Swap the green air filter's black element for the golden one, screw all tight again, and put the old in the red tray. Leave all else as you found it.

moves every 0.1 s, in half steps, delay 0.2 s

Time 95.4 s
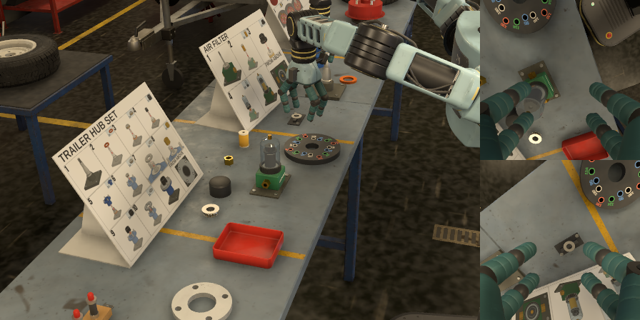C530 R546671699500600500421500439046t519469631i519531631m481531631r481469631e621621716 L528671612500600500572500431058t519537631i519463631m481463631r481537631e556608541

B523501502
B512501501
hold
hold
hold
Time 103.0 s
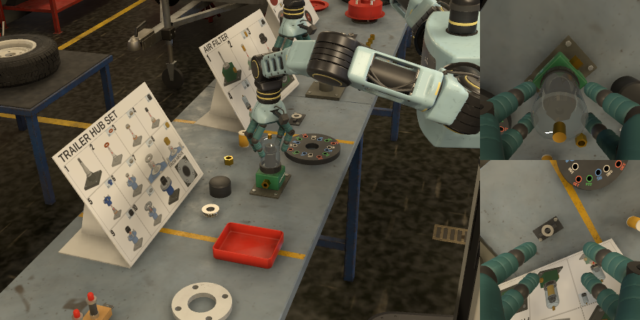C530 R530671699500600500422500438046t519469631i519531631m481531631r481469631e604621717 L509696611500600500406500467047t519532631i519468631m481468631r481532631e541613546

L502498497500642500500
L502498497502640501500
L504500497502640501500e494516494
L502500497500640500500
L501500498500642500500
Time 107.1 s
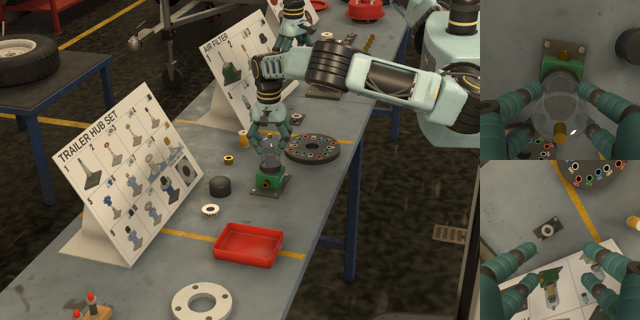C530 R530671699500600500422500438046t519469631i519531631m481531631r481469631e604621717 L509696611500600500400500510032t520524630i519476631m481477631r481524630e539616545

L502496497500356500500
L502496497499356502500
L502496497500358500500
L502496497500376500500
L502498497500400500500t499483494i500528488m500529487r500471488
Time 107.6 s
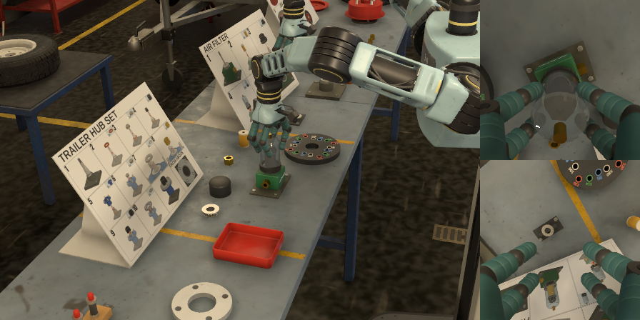C530 R530671699500600500422500438046t519469631i519531631m481531631r481469631e604621717 L509696611500600501439500421032t520524630i519476631m481477631r481524630e542611547

L502498497500434500500t500494498i500510497m500510497r500490497
L502498497498464499500t500501500i500499500m500499500r500501500
L502498497498490499500t500503500i500497500m500497500r500503500
L502498497500508500500t500505500i500496500m500496500r500505500
L504498497500536500500t499506500i500494500m500493500r500506500
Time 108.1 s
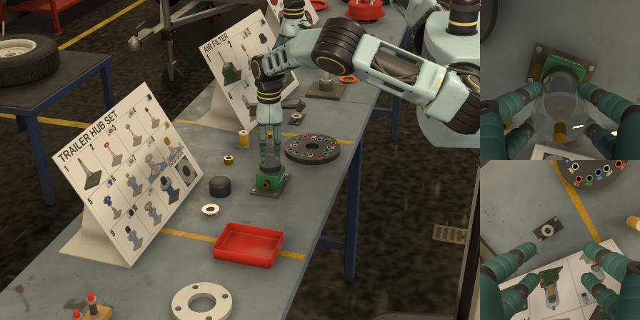C530 R530671699500600500422500438046t519469631i519531631m481531631r481469631e604621717 L509696611500600500500500400035t520525630i519474631m481475631r481525631e543608550

L504498497500562500500t499505501i500494500m500493500
L503498499500594500500i500497500m500496500
L501498498500618500500m500499500
L501500498500632500500
L502500497500638500500
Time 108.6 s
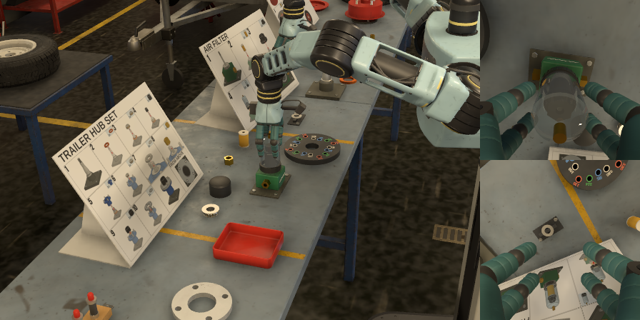C530 R530671699500600500422500438046t519469631i519531631m481531631r481469631e604621717 L509696611500600500473500404048t519532631i519468631m481468631r481531631e543609549

L502500497500640500500
L502498497500640500500
L501500498500642500500e492520493
L501498498500640500500
L501500498500642500500
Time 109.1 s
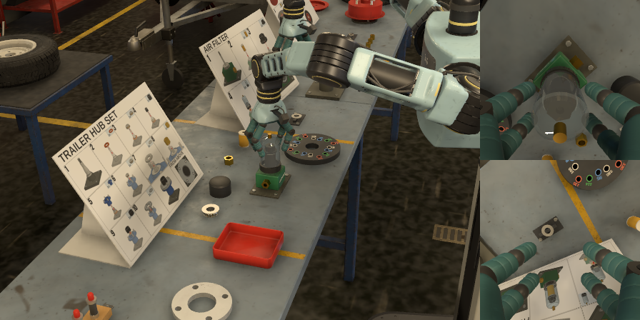C530 R530671699500600500422500438046t519469631i519531631m481531631r481469631e605621717 L509696611500600500406500467049t519532631i519468631m481468631r481532631e540614546

L504498497500640500500
L502500497500642500500
L502498497500642500500
L502500497500642500500
L502500497500640500500
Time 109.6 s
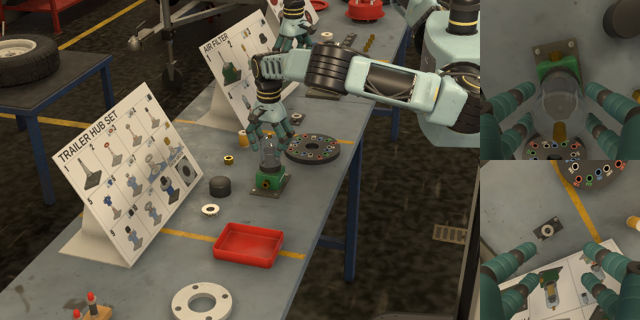C530 R530671699500600500422500438046t519469631i519531631m481531631r481469631e605621717 L509696611500600499421501561049t519532631i519468631m481468631r481532631e539618544

L503500499503640499500
L503500499501640498500
L501498498500640500500e498512499
L502498497500642500500
L502498497502642501500
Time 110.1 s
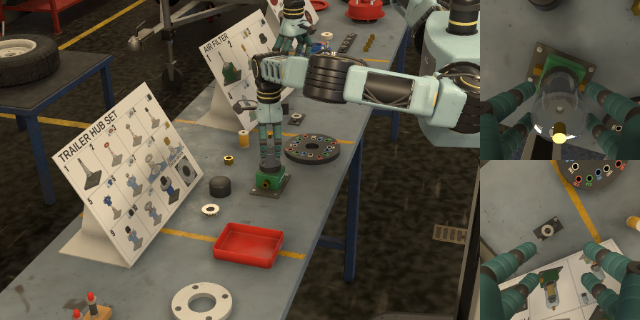C530 R530671699500600500422500438046t519469631i519531631m481531631r481469631e605621717 L509696611500600500508500600049t519532631i519468631m481468631r481532631e537622542

L502498497500638500500
L502500497500624500500
L503500499500604500500t500494500i500506500m500506500r500494500
L501500498500572500500t500497500i500504500m500504500r500496500
L501498498500542500500t500489498i500517497m500517497r500484497
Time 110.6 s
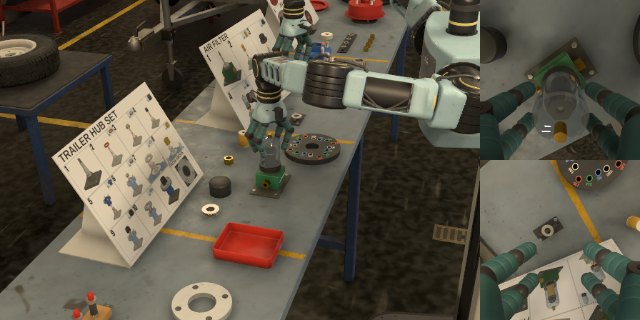C530 R530671699500600500422500438046t519469631i519531631m481531631r481469631e605621717 L509696611500600500587500549049t519532631i519468631m481468631r481532631e537625541

L502498497500520500500t500495500i500505500m500505500r500496500
Lt500499500i500501500m500501500r500499500
Lt500491498i500515496m500515496r500484496
Lt500481493i500530488m500529488r500470488
Lt500478492i500534485m500534485r500466485
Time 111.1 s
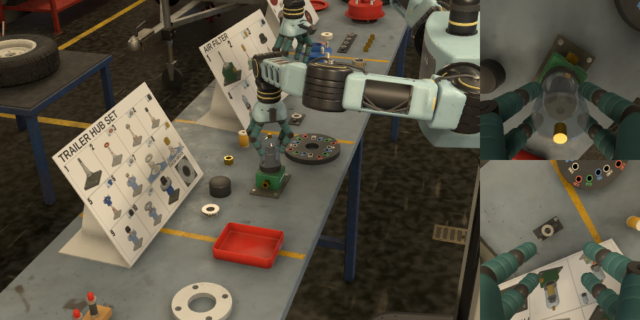C530 R530671699500600500422500438046t519469631i519531631m481531631r481469631e605621717 L509696611500600500598500518037t519527631i519474631m481474631r481527631e537626541

hold
L504498497500484500500t499478492i500533484m500534484r500466484
L504498497501458498500t499477491i500535483m500535483r500464483
L504498497501424498500t499480493i500532486m500532486r500468486e503492504
L504498497502394501500t499485495i500525490m500525490r500475490
L504498497502372501500t499484495i500527489m500527489r500473489
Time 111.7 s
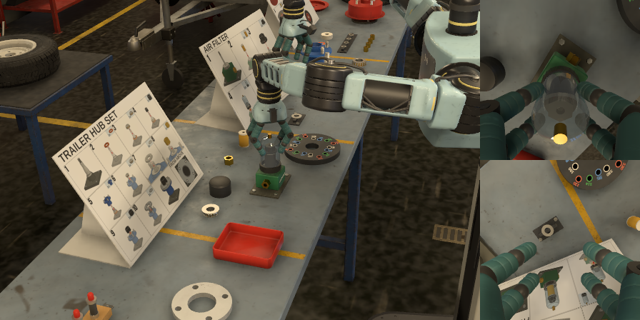C530 R530671699500600500422500438046t519469631i519531631m481531631r481469631e605621717 L509696611500600499597500525031t520524630i519477630m481476630r481524630e537626541

L504498497500362500500t499481494i500530487m500531487r500469487
L503498499500356500500t499479492i500534484m500534484r500466484
L501498498500356500500t499478492i500535483m500535483r500465483e504484514
L501498498500356500500
L501498498502356501500
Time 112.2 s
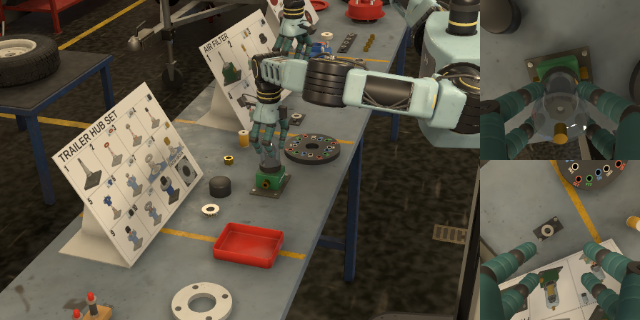C530 R530671699500600500422500438046t519469631i519531631m481531631r481469631e605621717 L509696611500600500545500589031t520524630i519477631m481476630r481524630e537623542

L501498498502354501500
L501498498499354502500
L501498498500356500500
L501496498500356500500
L501498498500356500500e508480511
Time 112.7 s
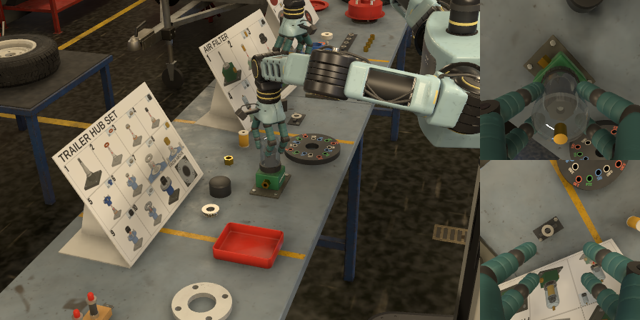C530 R530671699500600500422500438046t519469631i519531631m481531631r481469631e604621717 L509696611500600500447500585031t520524630i519477630m481476630r481524630e538620543

L501498498499356502500
L501498498499356502500
L501498498499354502500
L501496498500354500500
L501498498500354500500
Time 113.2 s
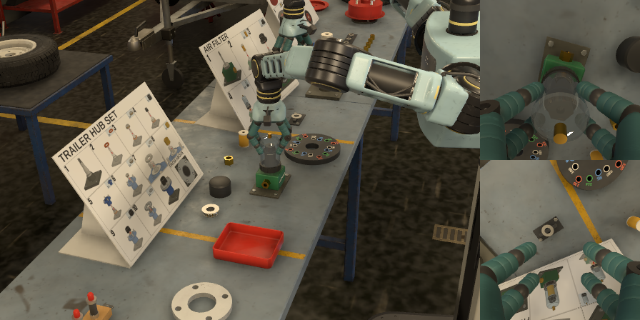C530 R530671699500600500422500438046t519469631i519531631m481531631r481469631e604621717 L509696611500600500400500500031t520524630i519477630m481476630r481524630e540616545

L502498497500356500500
L502498497499356502500t498478492i501535483m501535483r501465483e515474522
L502496497500368500500i501535483m501535483r501465483
L502498497500386500500i501535483m501535483r501465483
L502498497500418500500t499489497i501519494m501519494r501481494
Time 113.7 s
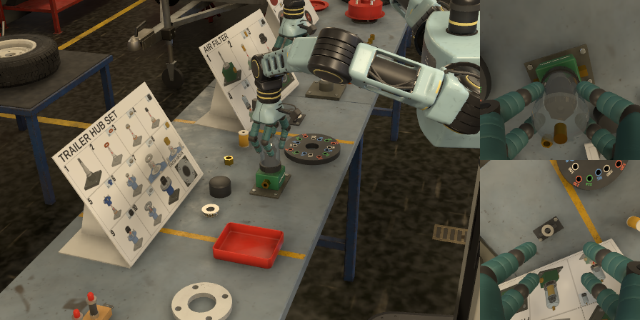C530 R530671699500600500422500438046t519469631i519531631m481531631r481469631e604621717 L509696611500600500448500415031t520524630i519477630m481476630r481524630e541611547

L502498497500450500500t501500500i500499500m500501500r500499500
Lt500502500i500498500m500498500r500502500
L502498497500498500500t500504500i500497500m500496500r500504500
L502498497500522500500t499505500i500494500m500495500r500506500
L501498498500548500500t499506500i500493500m500494500r500506500
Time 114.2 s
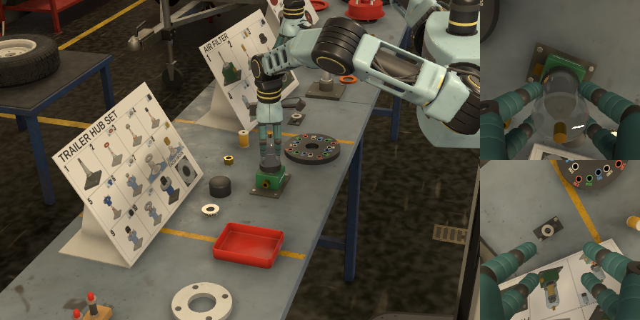C530 R530671699500600500422500438046t519469631i519531631m481531631r481469631e604621717 L509696611500600501501501400036t520526630i519474631m481474631r481526631e543608550

L501500498500580500500t499503500m500496500r500504500
L501500498500608500500i500498500
L502500497500626500500
L502498497500636500500t500500501
L501498498500638500500
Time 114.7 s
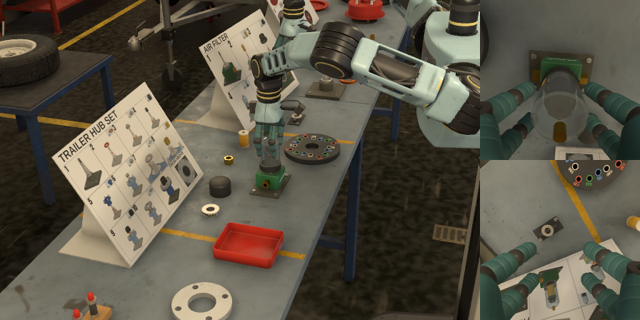C530 R530671699500600500422500438046t519469631i519531631m481531631r481469631e604621717 L509696611500600500464501407048t519532630i519467631m481468631r481532631e542610548

L501498498500640500500
L504500497500640500500
L504500497502642501500
L504500497502642501500
L501498498502642501500e494516494
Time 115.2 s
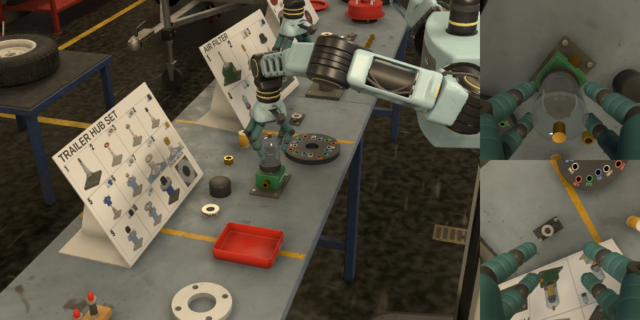C530 R530671699500600500422500438046t519469631i519531631m481531631r481469631e605621717 L509695611501600500403501476048t519532631i519468631m481468631r481532631e540615545

L502498497500640500500
L502498497499640502500
L501500498500640500500
L501500498500642500500
L501500498500642500500
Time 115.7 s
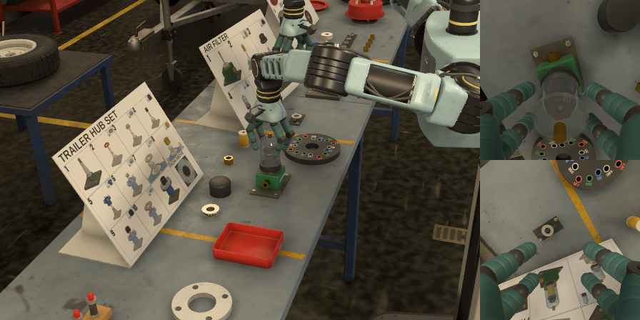C530 R530671699500600500422500438046t519469631i519531631m481531631r481469631e605621717 L509695611500600500427501569048t519532631i519468631m481468631r481532631e538618543

L504500497500642500500
L504498497502640501500
L502498497500640500500
L502498497500640500500e498510499
L502500497500642500500
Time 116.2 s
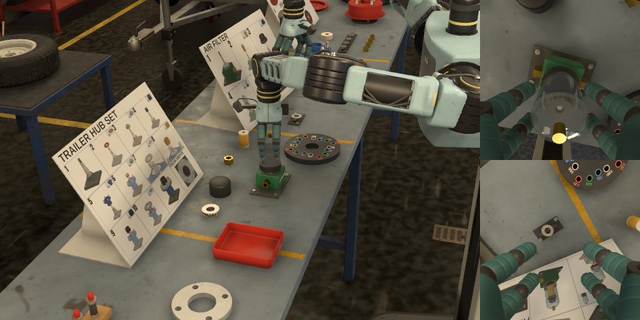C530 R530671699500600500422500438046t519469631i519531631m481531631r481469631e605621717 L509696611500600499519501598048t519532631i519468631m481468631r481532631e537622542

L501500498501632498500
L501500498501616498500
L502500497500588500500t500495499i500510500m500510500r500490500
L502498497500558500500t500495499
Lt500495500i500505500m500505500r500496500
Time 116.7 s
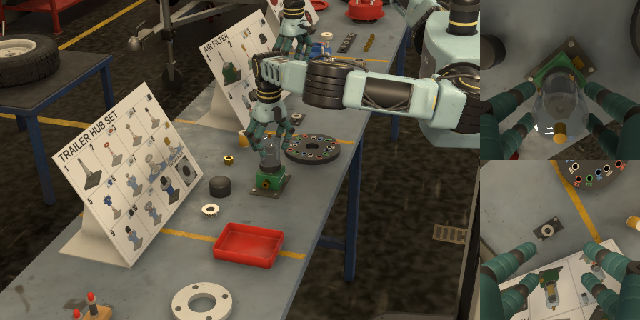C530 R530671699500600500422500438046t519469631i519531631m481531631r481469631e605621717 L509696611500600500591500542048t519532631i519468631m481468631r481532631e537625541

L503498499500512500500t500496500i500499500m500499500r500501500
Li500508498m500508498r500492498
Lt500488496i500523492m500523493r500477493
Lt500483494i500530488m500530488r500471489
Lt500483494i500530488m500529488r500471489
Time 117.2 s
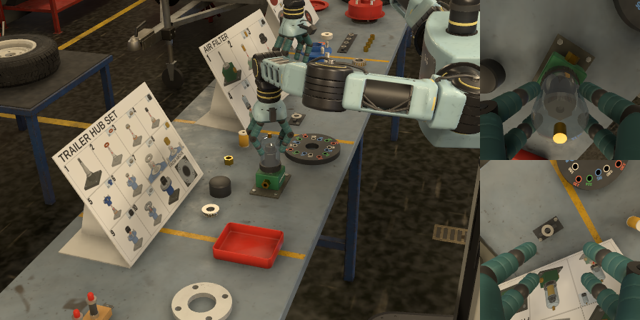C530 R530671699500600500422500438046t519469631i519531631m481531631r481469631e605621717 L509696611500600499598500518037t519526631i519473631m481474631r481527631e537625541

Lt499482494i500531487m500530487r500469488
Li500531486m500531486r500469487
L504498497502486501500t499481493i500532485m500532485r500468486
L504498497502460501500t500479492i500535483m500535483r500465484
L504498497502426501500t500478492i500537482m500536482r500464483
L501498498500396500500
L503498499500376500500e504486509
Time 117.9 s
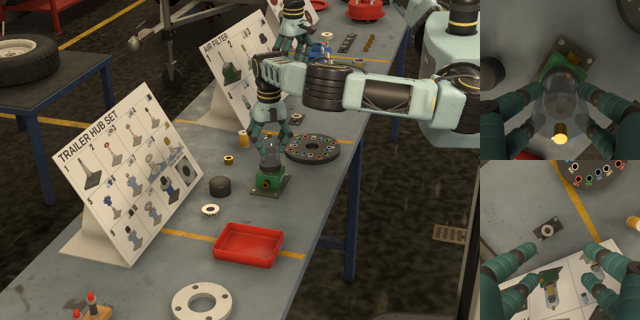C530 R530671699500600500422500438046t519469631i519531631m481531631r481469631e605621717 L509696611500600500597500525032t519524630i519476630m481477631r481525630e537625541

L503496499500366500500
L503498499502362501500
L501496498502360501500
L501496498502360501500
L501496498500360500500
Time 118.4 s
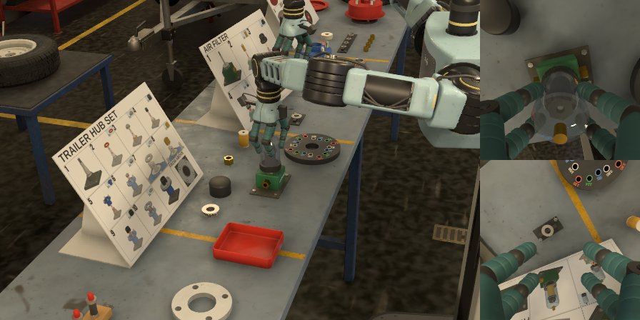C530 R530671699500600500422500438046t519469631i519531631m481531631r481469631e605621717 L509696611500600499547500588032t520524630i519476630m481477631r481525630e537623542

L501498498499360502500
L501498498499360502500e506480515
L501496498499362502500
L501498498502362501500
L501498498500362500500
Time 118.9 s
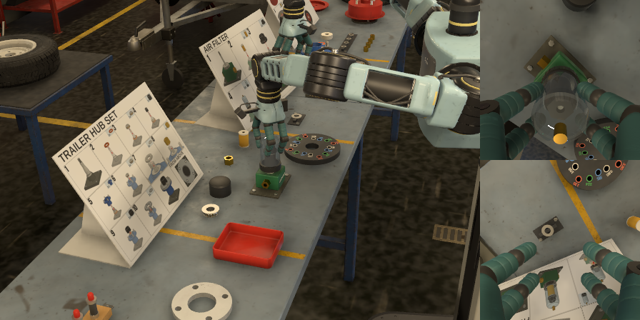C530 R530671699500600500422500438046t519469631i519531631m481531631r481469631e605621717 L509696611501600500452501588032t520524630i519476630m481477631r481525630e538620543

L501496498500360500500
L501496498499360502500
L501496498499360502500
L502496497499360502500
L502496497500360500500
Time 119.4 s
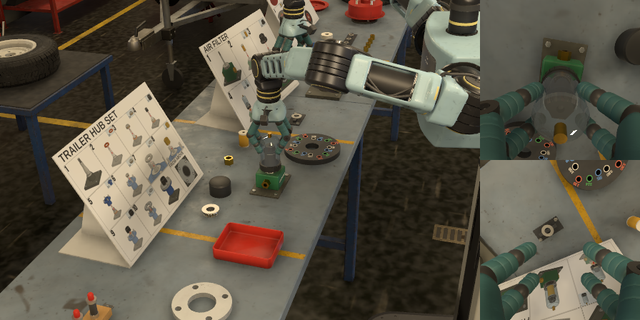C530 R530671699500600500422500438046t519469631i519531631m481531631r481469631e604621717 L509695611501600500400501510032t520524630i519476630m481477631r481525630e539616544

L502498497500362500500e512476520
L502496497500362500500
L502496497500370500500
L502498497500384500500
L502496497500406500500
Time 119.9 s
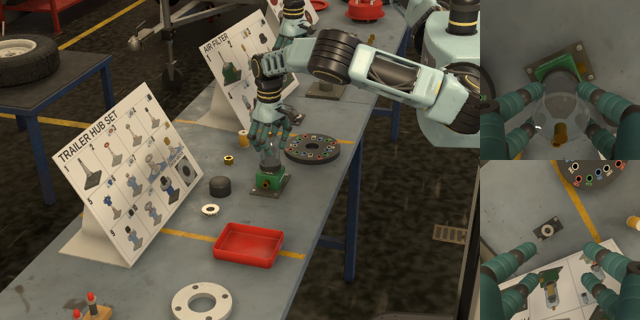C530 R530671699500600500422500438046t519469631i519531631m481531631r481469631e604621717 L509695611500600500437500423032t520524630i519476630m481477631r481525630e541611547

L502492497500428500500i501536482m501536481r501464482
L502490497500452500500
hold
hold
hold
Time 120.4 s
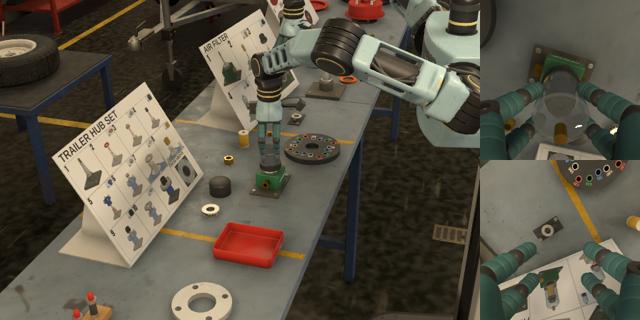C530 R530671699500600500422500438046t519469631i519531631m481531631r481469631e604621717 L509695611500600500496500400032t520524630i519476630m481477631r481525630e543608549

L501498498500498500500
hold
hold
L504480497
L504460497
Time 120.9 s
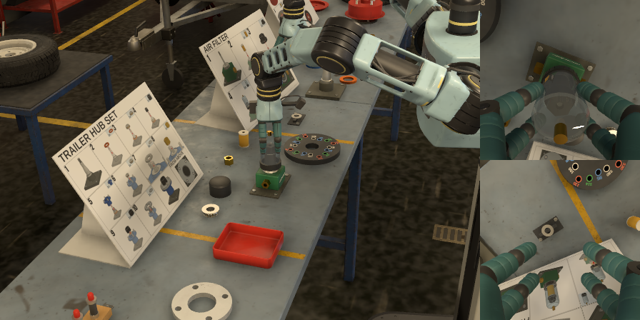C530 R530671699500600500422500438046t519469631i519531631m481531631r481469631e604621717 L509694611500600500501500400032t520524630i519476630m481477631r481525630e543608549

L502438497
L502426497500502500500
L502418497500512500500t499479492i501536482m501536481r501463482
L502416492500526500500i501536482m501536481r501463482
L502424471500556500500i501536482m501536481r501464482
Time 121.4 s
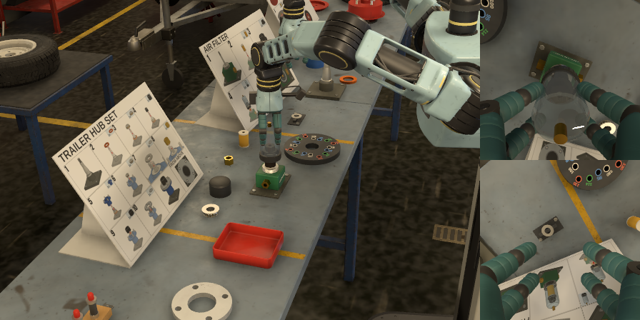C530 R530671699500600500422500438046t519469631i519531631m481531631r481469631e604621717 L509686611500600500501500400032t520524630i519476630m481477631r481525630e545604548

L503440445498586499500i501536482m501536481r501464482
L504462415498610499500i501536482m501536481r501464482
L504484395498618499500i501536482m501536481r501463482
L504504390498622499500i501536482m501536481r501463482
L505522397498622499500i501536482m501536481r501464482
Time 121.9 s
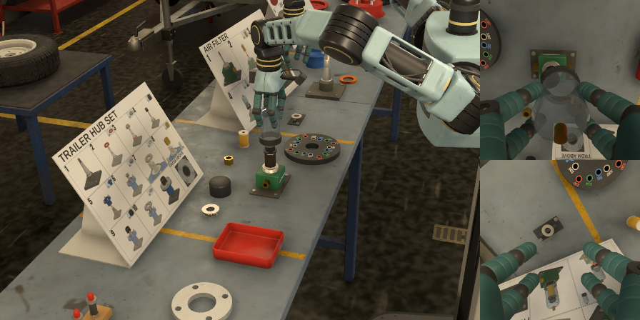C530 R530671699500600500422500438046t519469631i519531631m481531631r481469631e604621717 L509672604500600500460500408032t519524630i519476630m481477631r481525630e546599539

L505548413498624499500i501536482m501536481r501464482
L504574431498622499500i502536482m501536481r502463482e488544443
L503596454498616499500i502536482m502536481r502463482
L501612473500610500500i502536482m502536481r502463482
L502620488500602500500i502536482m502536481r502463482
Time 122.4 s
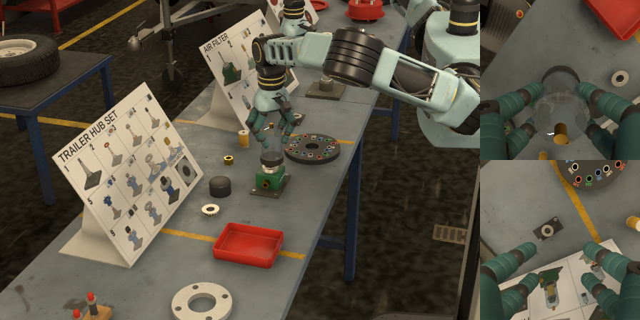C530 R530671699500600500422500438046t519469631i519531631m481531631r481469631e605621717 L509678585500600500405500470032t519524630i519476630m481477631r481525630e545604519

L503616495500594500500i502536482m502536481r502463482
L504600497500576500500i502536482m502536481r502463482
L504578497500558500500i502536482m502536481r502463482
L504554497502534501500i502536482m502536481r502463482
L504538497t499484494i501528488m501528487r501471488
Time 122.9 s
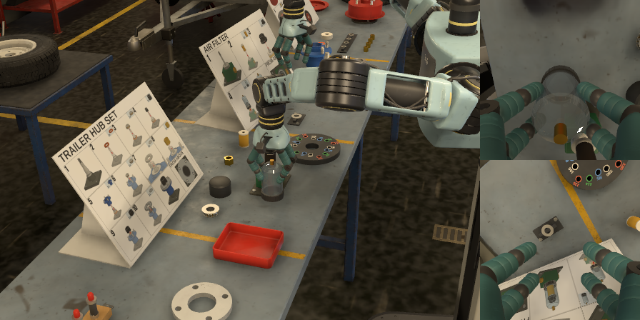C530 R530671699500600500422500438046t519469631i519531631m481531631r481469631e605621717 L509701582501600500408501539032t519524630i519476630m481477631r481525630e540616518

L504522497t500494498i501510497m501510497r501490497
Lt500501500i500499500m500499500r500501500
L501504498t500503500i500497500m500497500r500503500
Lt500504500i500495500m500496500r500504500
Lt499512501i500488500m500487500r500511500
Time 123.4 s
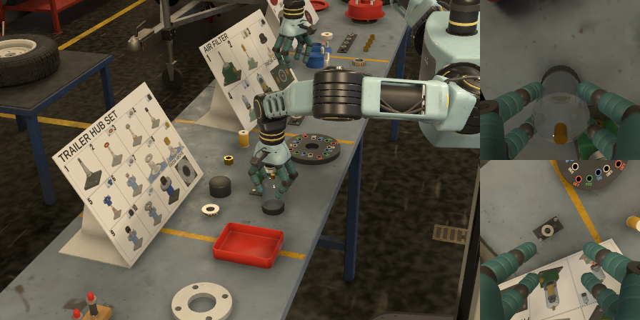C530 R530671699500600500422500438046t519469631i519531631m481531631r481469631e605621717 L510709582501600500415500553034t520525630i519475631m481476631r481526631e539621519

Lt499512501i500489500m500486500r500511500
Lt499507501i500493500m500491500r500507500
Lt500501500m500497500
Lt500499500
hold
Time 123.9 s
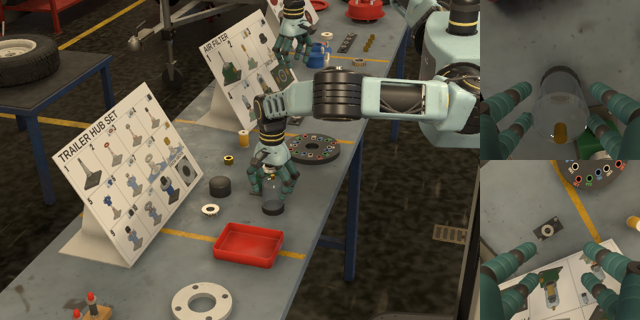C530 R530671699500600500422500438046t519469631i519531631m481531631r481469631e605621717 L509709582500600500415500552058t519538631i519464631m481463631r481537631e539621519

hold
L504480497500508500500
L505460496500520500500
L509440491500552500500
L511432488500586500500e513474477
L512430486500612500500e514474476
L511430488500624500500
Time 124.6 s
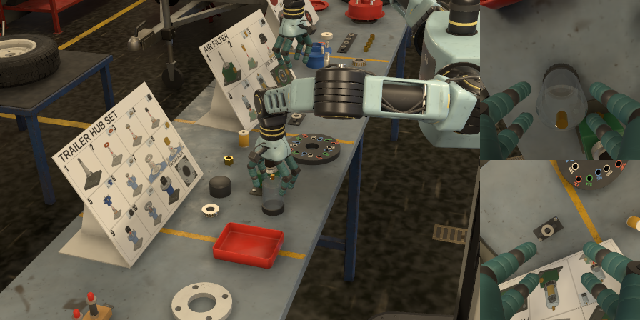C530 R530671699500600500422500438046t519469631i519531631m481531631r481469631e605621717 L510705582500600500421500561058t519537631i519463631m481462631r481537631e540619518

L509436491500628500500
L505442498500630500500
L503452506500630500500
L501460514498630499500t500495500i500505500m500505500r500495500
L498468524498630499500e493502521
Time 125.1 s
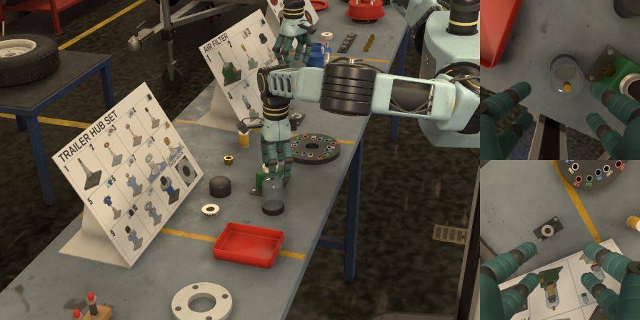C530 R530671699500600500422500438046t519469631i519531631m481531631r481469631e605621717 L512691580500600500493500600058t519537631i519463631m481462631r481537631e543615513

L496474532500630500500t500495500i500505500m500505500r500495500e490504531
L492482543500630500500t500495500i500505500m500505500r500495500e487508541
L490490551500628500500t500495500i500505500m500505500r500495500e484514549
L488496562500628500500t500497500e483516559
L487498568502630501500t500490498i500516497m500516497r500484497
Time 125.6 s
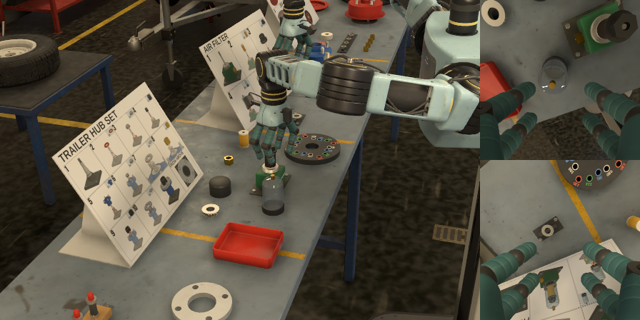C530 R530671699500600500422500438046t519469631i519531631m481531631r481469631e604621717 L511684585500600499575500566047t519531631i519468631m481468631r481532631e541615516

L487500573502630501500t500496499i500505499m500505499r500495499
L489498574502626501500t500502501i500498501m500499501r500502501
L491500566500610500500t500505501
L492500555500590500500m500495501
L497500535502558501500
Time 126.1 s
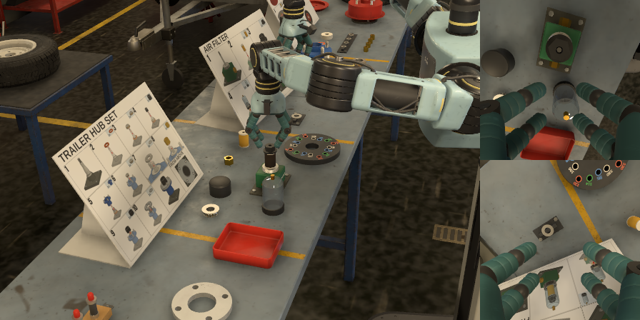C530 R530671699500600501422500438046t519469631i519531631m481531631r481469631e605621717 L508684599500600500598500482031t519525630i519477630m481477630r481523630e538619529

Lr500501500
hold
hold
hold
L501498498500500500500
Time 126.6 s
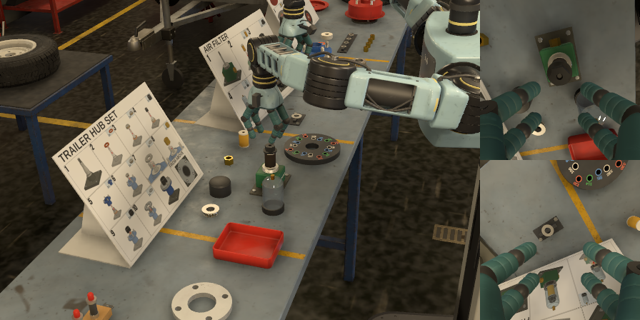C530 R530671699500600500422500438046t519469631i519531631m481531631r481469631e605621717 L506684607500600500583500444039t519528631i519473631m481472631r481528631e537622537

hold
hold
hold
L500512500500518500500
L497528501500532500500
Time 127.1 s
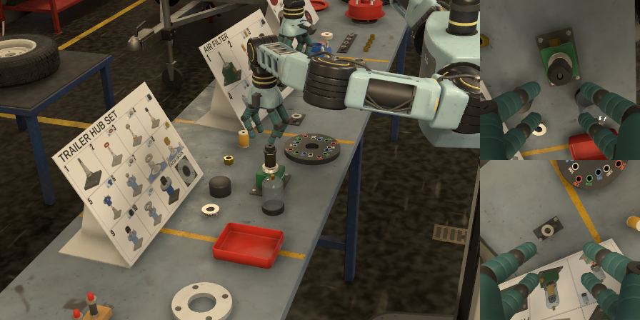C530 R530671699500600500422500438046t519469631i519531631m481531631r481469631e605621717 L506684607500600500583500444039t519528631i519472631m481472631r481528631e537622537

L497542501500536500500
L497548501500528500500
L501544498
L501536498t500494500i500507500m500506500r500494500
L504524497t500488500i500513500m500512500r500488500
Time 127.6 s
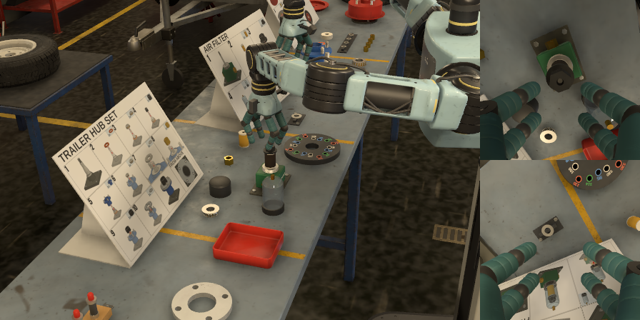C530 R530671699500600500422500438046t519469631i519531631m481531631r481469631e605621717 L506690608500600500572500431039t519528631i519472631m481472631r481528631e537625538

L504514497t500488500m500512500r500488500
Lt500497499i500506498m500506498r500494498
Lt500491496i500517493m500516494r500484494
Lt500482491i500530484m500527486r500473486
Lt500478489i500536479m500530482r500469482
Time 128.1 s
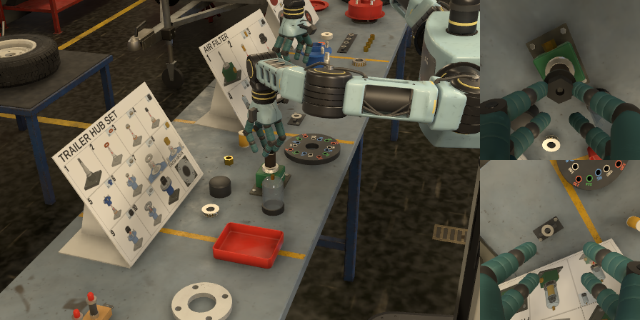C530 R530671699500600500422500438046t519469631i519531631m481531631r481469631e605621717 L506695608500600500570500429021t519518631i519481632m481483631r481517631e536627538

Lm500521487r500479487
Lt500477490i500536479m500521487r500479487
L505500496500486500500
L507500492500460500500
L512500491500424500500e501488498
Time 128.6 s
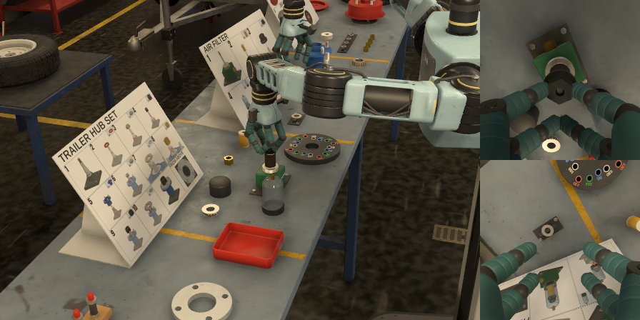C530 R530671699500600500422500438046t519469631i519531631m481531631r481469631e605621717 L506695608500600500570500429017t519517629i519483630m481495626r481505626e536628538

L518500489500390500500
L523498492500368500500
L525500496500356500500
L526500499500352500500
L525498505500350500500
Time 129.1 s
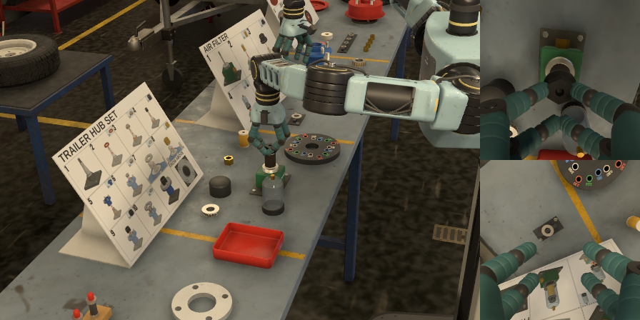C530 R530671699500600500422500438046t519469631i519531631m481531631r481469631e604621717 L508695606500600500599500484017t519516629i519483631m481495626r481505626e537625537

L523498508500350500500e504480514
L521498512500350500500
L516500516500350500500
L513500518500350500500
L509500521502350501500
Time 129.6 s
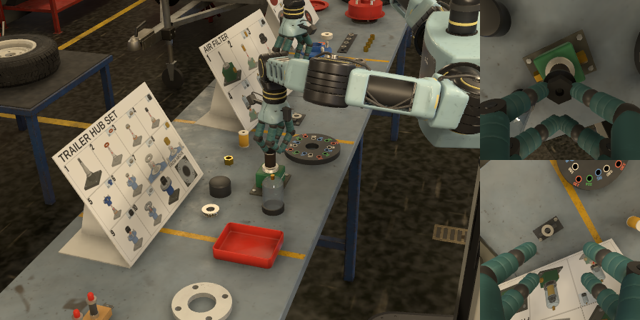C530 R530671699500600500422500438046t519469631i519531631m481531631r481469631e605621717 L512695608500600499562501578017t519516630i519483631m481495626r481505626e537622538

L504500521502350501500
L500498521502350501500e508486532
L494498519500350500500e509486533
L490498517500352500500e509488533
L487500516500352500500e508492534
